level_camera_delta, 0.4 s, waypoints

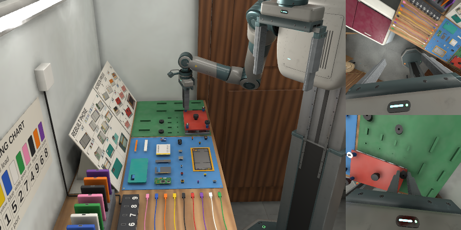R 58 778 1609, 1 100 0, -23 0 97, 24. L 253 281 736, 0 100 0, -62 0 79, 128. Base. Camera 843, -1 46 89, 100 2 0

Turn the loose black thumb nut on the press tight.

R500500500500502500512 L500500500500500500500 B500500500
